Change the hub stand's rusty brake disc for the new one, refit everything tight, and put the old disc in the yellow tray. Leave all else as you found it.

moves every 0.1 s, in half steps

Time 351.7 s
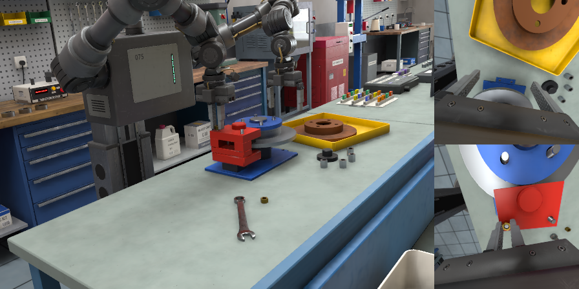C517 R495583562500600500578500437016e461480522 L555584618500600500572500431110e565497676

R500500500498612499500
R500500500500614500500e503510490
R500500500500610500500
R502500501500610500500
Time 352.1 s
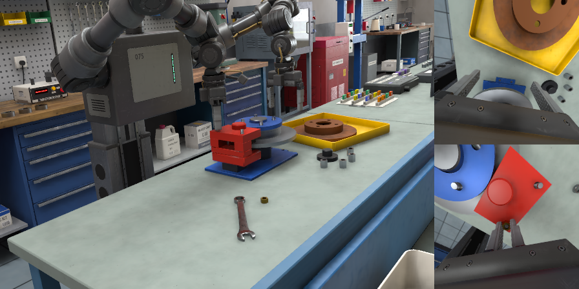C517 R495583562500600500506500400016e461483519 L555584618500600500572500431110e565497676

R502500501500610500500
R502500501500614500500e502510494
R500500500500612500500
R500500500500610500500
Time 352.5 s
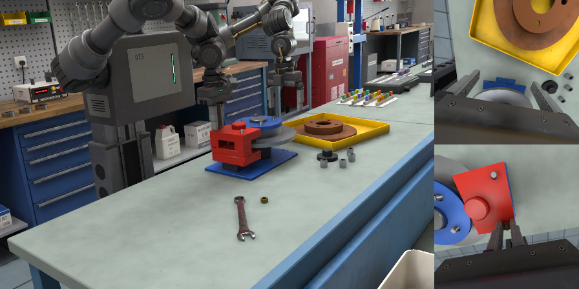C517 R495583562500600500430500429016e462486517 L555584618500600500572500431110e565497676

R500500500500610500500
R502500501500612500500e504508498
R502500501499610502500
R502500501499612502500
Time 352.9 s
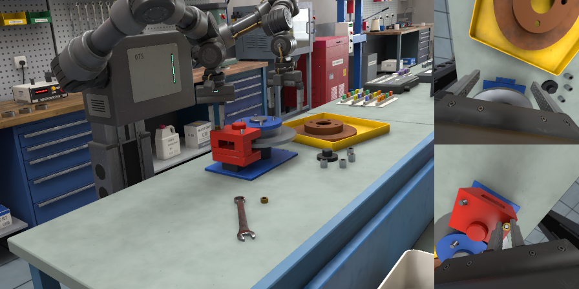C517 R495583562500600500400500504016e463488516 L555584618500600500572500431110e565497676

R502500501500612500500
R502500501500610500500
R502500501500612500500e502508497
R502500501500610500500
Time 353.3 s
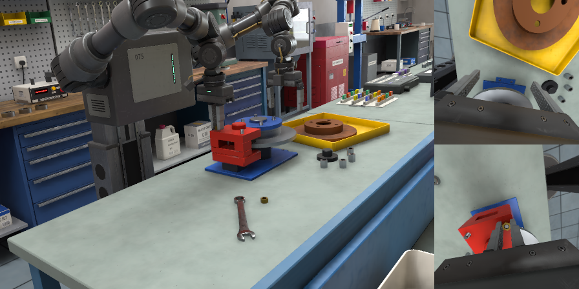C517 R495583562500600500436500577016e464492514 L555584618500600500572500431110e565497676

R502498501500600500500
R502498501500584500510
R502498501500550500500
R502498501500518500500
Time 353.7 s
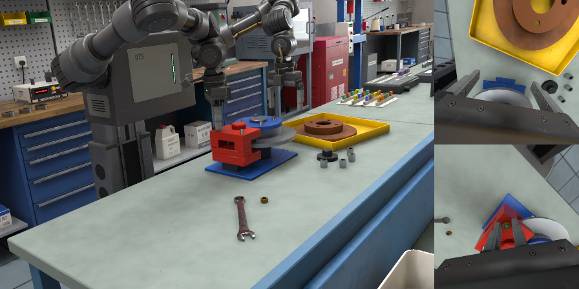C517 R496583562500600500481500598026e464494513 L555584618500600500572500431110e565497676

hold
R498500499500494500500
R498502499500464500500
R498500499500430500500e498488506
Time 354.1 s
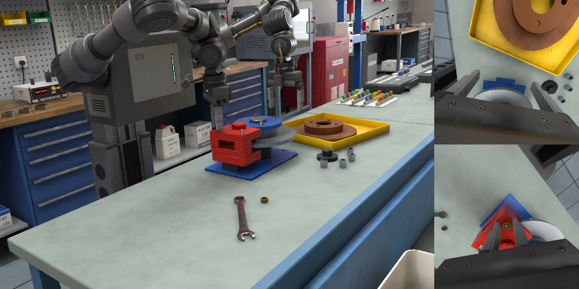C517 R496583562500600500463500593026e464494513 L555584618500600500572500431110e565497676

R499500502500406500500
R499500502500394500500
R500500500500390500500e497486508
R501500498500388500500
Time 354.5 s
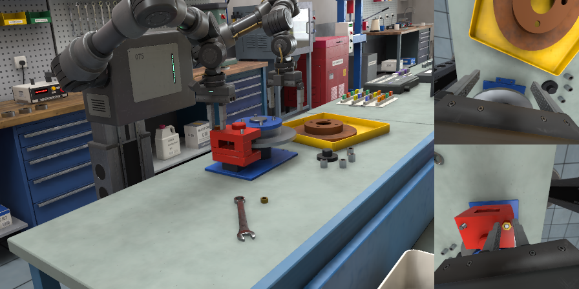C517 R496583562500600500408500540026e464491515 L555584618500600500572500431110e565497676

R500498500500386500500
R498498499500390500500e495484506
R499500502500390500500
R499500502500388500500
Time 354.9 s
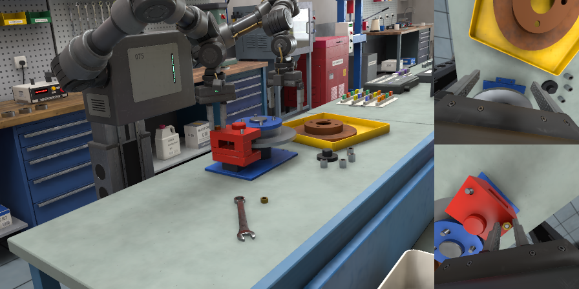C517 R495583562500600500409500458026e463488516 L555584618500600500572500431110e565497676

R500500500500388500500e495486506
R501500498503390500500
R500500500502390501500
R498500499500388500500e495484509
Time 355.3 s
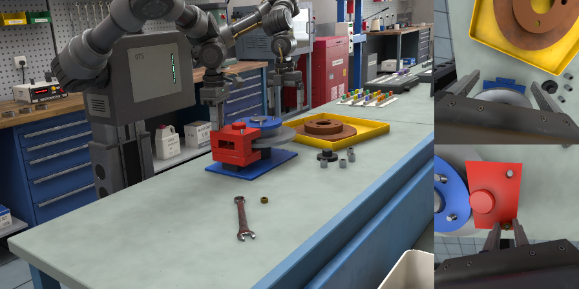C517 R496583562500600500469500405026e462486518 L555584618500600500572500431110e565497676

R500498500501388498500
R500498500501388498500
R500500500500388500500e497486510
R500500500500388500500
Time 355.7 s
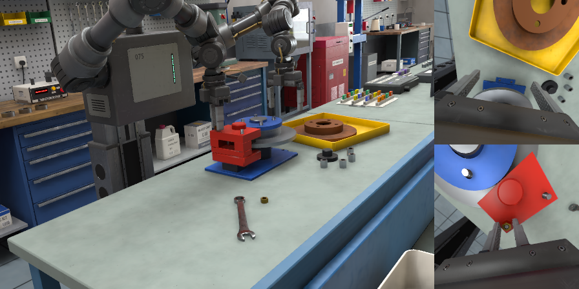C517 R496583562500600500550500413026e461482520 L555584618500600500572500431110e565497676

R499500502500388500500
R497500500500388500500e496486512
R500500500500388500500
R501500498500388500500
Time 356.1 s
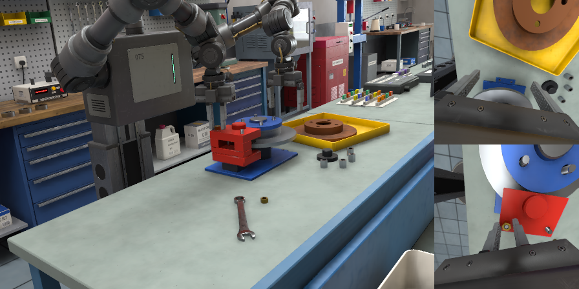C517 R496583562500600500598500479026e461480522 L555584618500600500572500431110e565497676

R500500500502390501500e495486509
R498498499500390500500
R500498500501400498500
R500500500500414500500
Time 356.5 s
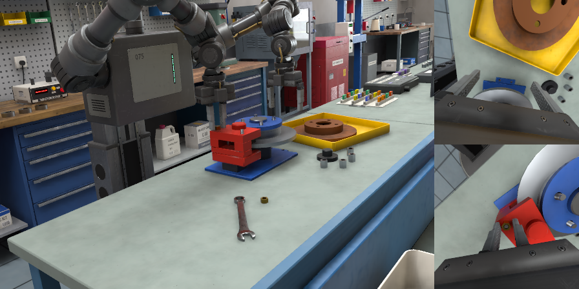C517 R495583562500600500584500554026e460477524 L555584618500600500572500431110e565497676

R500500500500448500500
R500500500
hold
R500500500500500500483
hold
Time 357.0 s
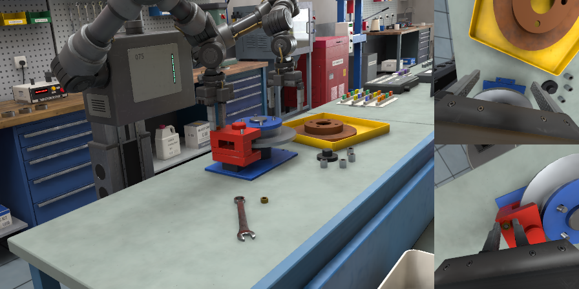C517 R496583562500600500575500566026e460477525 L555584618500600500572500431110e565497676

hold
hold
hold
hold
R502500501500500500493
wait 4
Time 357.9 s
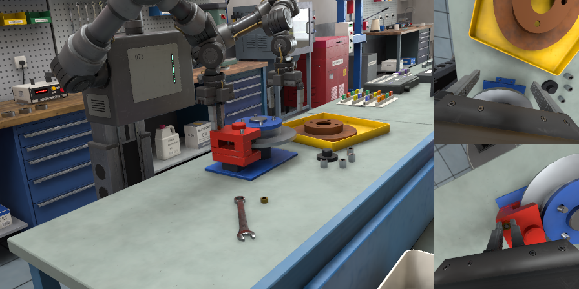C517 R495583562500600500575500566016e460477525 L555584618500600500572500431110e565497676

R502500501500536500500
R502500501500574500500e501504496
R502500501500598500500
R502500501500606500500
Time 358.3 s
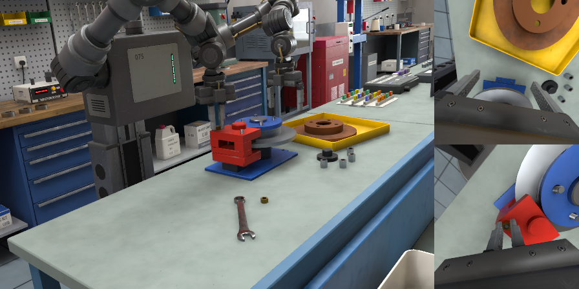C517 R495583562500600500596500526016e460478524 L555584618500600500572500431110e565497676

R502500501500612500500
R502500501500614500500e503510490
R502500501500612500500
R502500501500612500500
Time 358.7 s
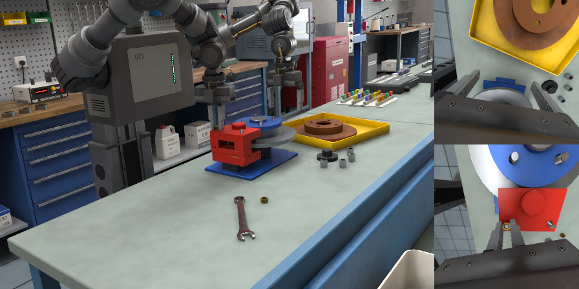C517 R495583562500600500585500447016e461481521 L555584618500600500572500431110e565497676

R502500501500614500500
R502500501498612499500e502508494
R502500501498614499500
R502500501500614500500
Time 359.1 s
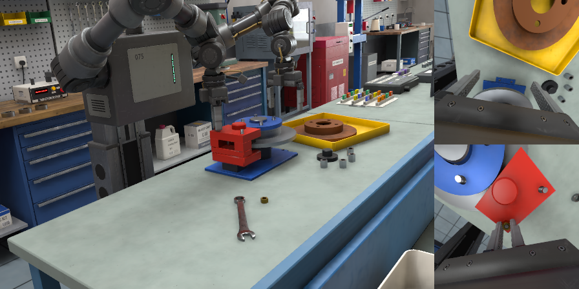C517 R495583562500600500517500401016e462483519 L555584618500600500572500431110e565497676

R502500501500612500500
R502500501500612500500e504510495
R502500501500612500500
R502500501500614500500
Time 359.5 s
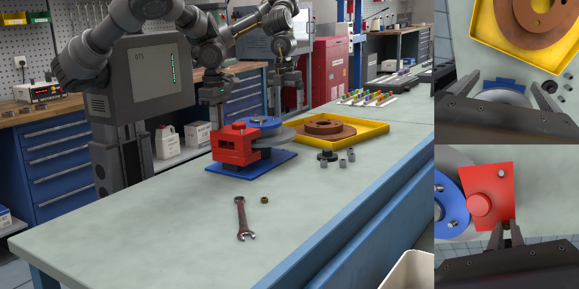C517 R495583562500600500439500421016e462486517 L555584618500600500572500431110e565497676

R502500501500614500500
R502500501500612500500e502508494
R500500500500612500500
R500500500500614500500
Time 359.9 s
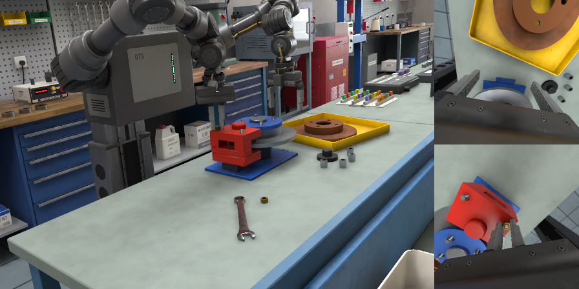C517 R495583562500600500400500493016e463489515 L555584618500600500572500431110e565497676

R500500500499612502500
R500500500499610502500e504510498
R500500500500612500500
R500500500500610500500
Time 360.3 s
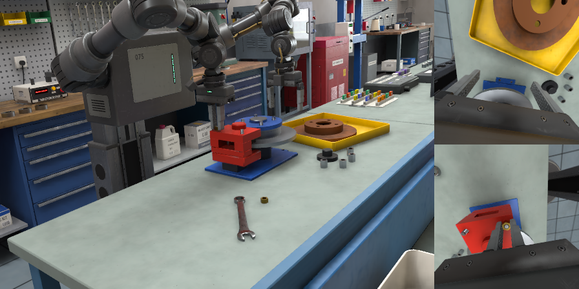C517 R495584562500600500428500569016e464492514 L555584618500600500572500431110e565497676

R500500500500600500500
R500500500500586500510e503504500
R500500500500550500500
R500500500500518500500
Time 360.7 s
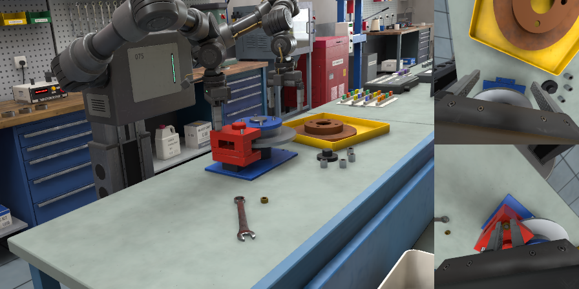C517 R495584562500600500480500598023e464493513 L555584618500600500572500431110e565497676

hold
R500500500500494500500
R500498500500464500500
R499498502500430500500
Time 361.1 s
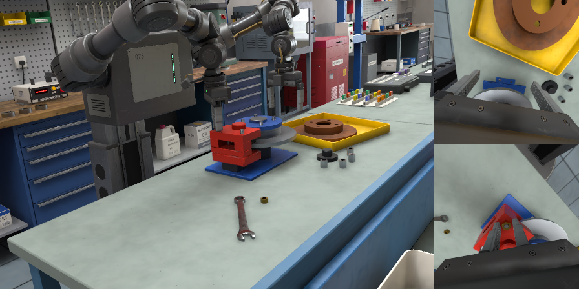C517 R496583562500600500470500596026e464493513 L555584618500600500572500431110e565497676

R499500502500406500500
R500500500500392500500
R500500500500390500500e495484509
R500500500500388500500
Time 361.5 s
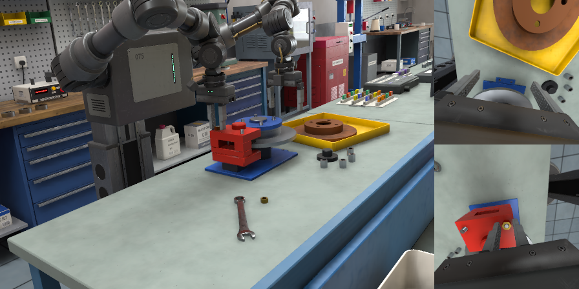C517 R496584562500600500413500549026e464491514 L555584618500600500572500431110e565497676

R500500500500388500500
R498498499500390500500e495484506
R498500499500390500500
R500500500501388498500
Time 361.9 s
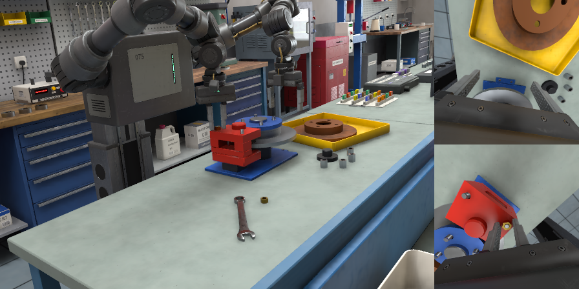C517 R495583562500600500405500468026e463488516 L555584618500600500572500431110e565497676

R500500500501388498500e497486508
R500498500500388500500
R499500502500388500500
R500500500500390500500
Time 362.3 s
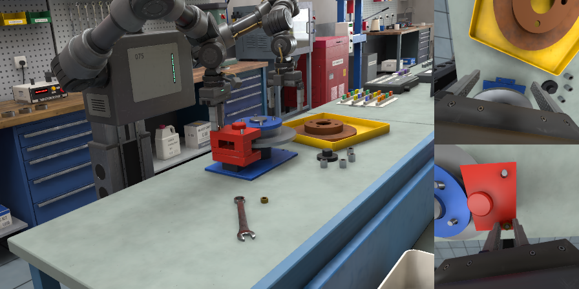C517 R495584562500600500460500408026e462486518 L555584618500600500572500431110e565497676

R500500500500390500500e494484511
R500500500500388500500
R498500499500388500500
R498498499500388500500
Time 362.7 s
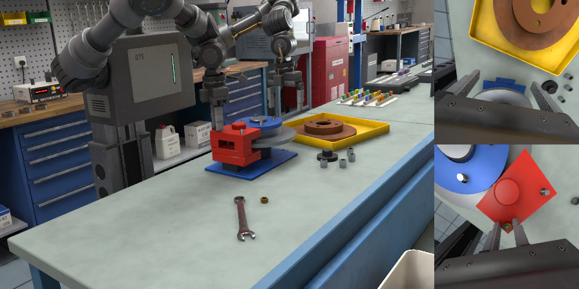C517 R496584562500600500541500409026e462483520 L555584618500600500572500431110e565497676

R500500500502390501500e497484510
R500500500502388501500
R500500500500388500500
R500500500501388498500
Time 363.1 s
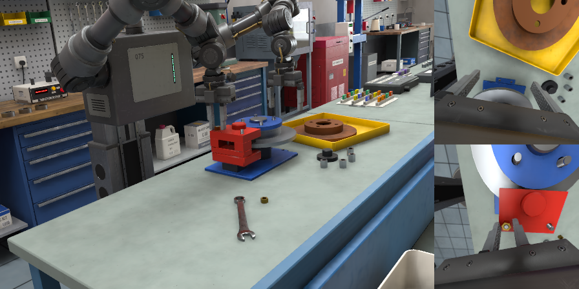C517 R495584562500600500595500469026e461480522 L555584618500600500572500431110e565497676

R500498500501390498500e494486511
R498498499500390500500
R499500502500400500500
R499500502500414500500
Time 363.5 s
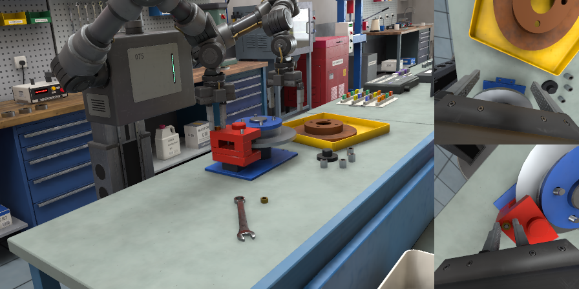C517 R495583562500600500588499547026e460477524 L555584618500600500572500431110e565497676

R500500500500448500500
hold
hold
R500500500500500500483
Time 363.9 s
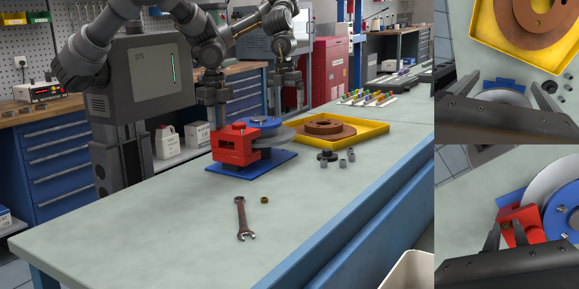C517 R495583562500600500575500566026e460477524 L555584618500600500572500431110e565497676

hold
hold
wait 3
R502500501500500500493
hold
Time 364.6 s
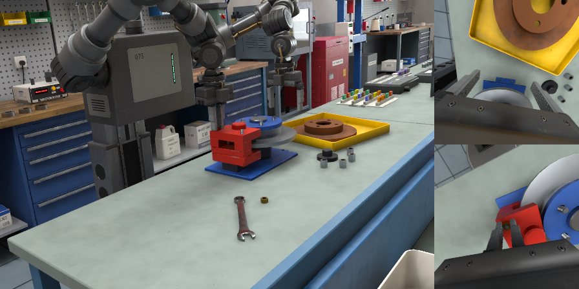C517 R495584562500600500575500566016e460477525 L555584618500600500572500431110e565497676

hold
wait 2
R502500501500518500500
R502500501500542500500e500500500
R502500501500572500500
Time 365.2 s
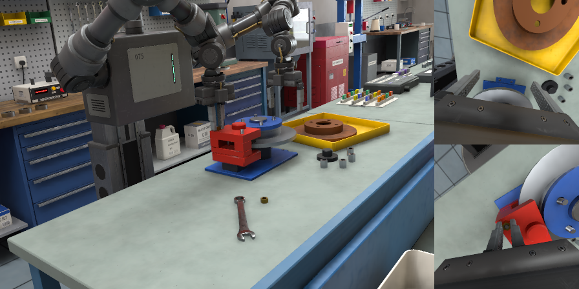C517 R495584562500600500588500548016e460477525 L555584618500600500572500431110e565497676

R502500501500596500500
R502500501500608500500
R500500500500610500500e502510491
R500500500500612500500
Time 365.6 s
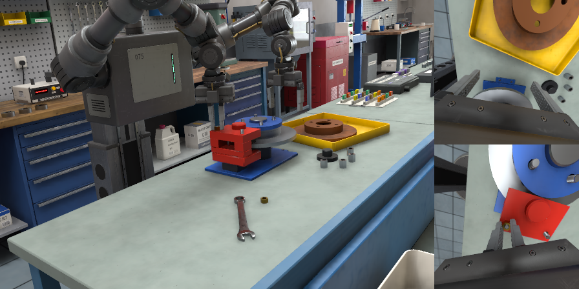C517 R495584562500600500596500472016e461480522 L555584618500600500572500431110e565497676

R500500500500612500500
R500500500500610500500
R500500500500610500500e503510492
R500500500500610500500
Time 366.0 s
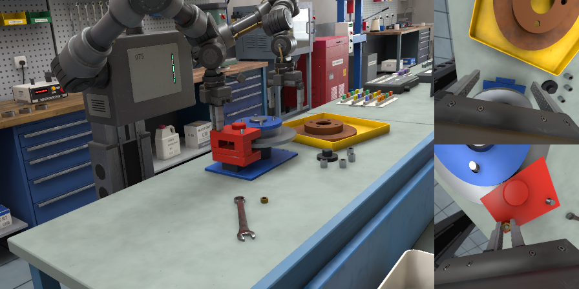C517 R495584562500600500544500410016e461482520 L555584618500600500572500431110e565497676

R500500500500610500500
R500500500500612500500
R500500500500610500500e502508497
R500500500500608500500
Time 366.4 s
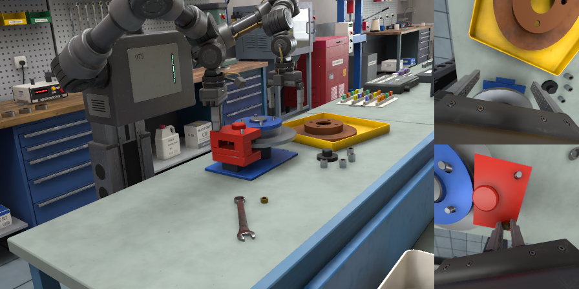C517 R495584562500600501464501407016e462485518 L555584618500600500572500431110e565497676

R500500500499610502500
R500500500499610502500
R499500502500608500500
R500500503500608500500e504508495
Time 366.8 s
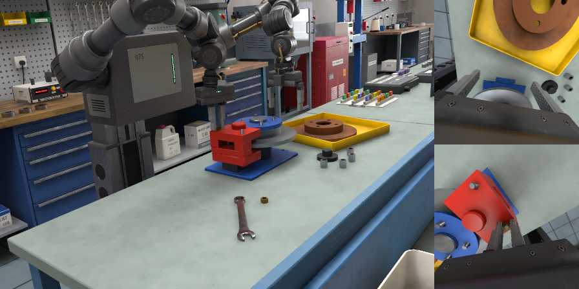C517 R495584562500600500407500463016e463488516 L555584618500600500572500431110e565497676

R500500503500608500500
R502500501500610500500
R502500501500606500500
R502500501500584500500
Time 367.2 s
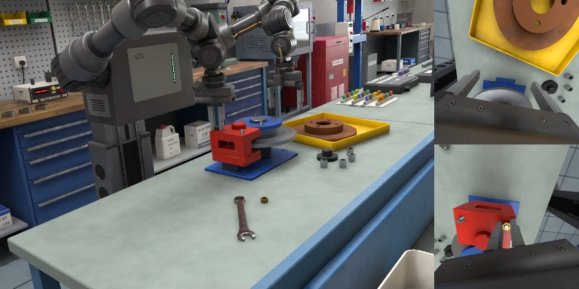C517 R495584562500600500408500539016e464491514 L555584618500600500572500431110e565497676

R502500501500558500500e502502501
R502500501500550500500
R502500501500552500500
R502500501500556500500
